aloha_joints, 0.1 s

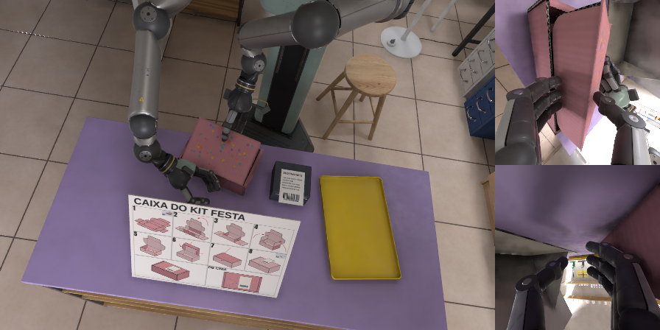R joints 71 21 -101 48 -32 45 -49, 654 -16 868, -3 82 -57, -100 -4 0, 28, tips 0 -24 145, 23 22 147, 0 22 147, -23 22 146. L joints 107 -19 -127 114 -75 -33 47, 468 -43 936, 67 2 -74, 74 1 67, 48, tips 0 34 145, 23 -32 146, 0 -32 147, -23 -32 147. Torso joints 787. Base. Camera 1018 170 1899, -44 -10 -89, -42 90 10
[1.861, -0.332, -2.215, 1.985, -1.310, -0.567, 0.821, 0.38, 0.000, 0.034, 0.145, 0.023, -0.032, 0.146, 0.000, -0.032, 0.147, -0.023, -0.032, 0.147, 1.242, 0.358, -1.768, 0.845, -0.566, 0.794, -0.862, 0.22, 0.000, -0.024, 0.145, 0.023, 0.022, 0.147, 0.000, 0.022, 0.147, -0.023, 0.022, 0.146, 0.787, 0.000, 0.000, 0.000]

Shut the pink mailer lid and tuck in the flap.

[1.846, -0.341, -2.227, 1.978, -1.313, -0.577, 0.831, 0.37, 0.000, 0.033, 0.145, 0.023, -0.031, 0.147, 0.000, -0.032, 0.147, -0.023, -0.031, 0.147, 1.241, 0.361, -1.765, 0.850, -0.565, 0.788, -0.861, 0.23, 0.000, -0.024, 0.145, 0.023, 0.022, 0.147, 0.000, 0.022, 0.146, -0.023, 0.022, 0.146, 0.787, 0.000, 0.000, 0.000]
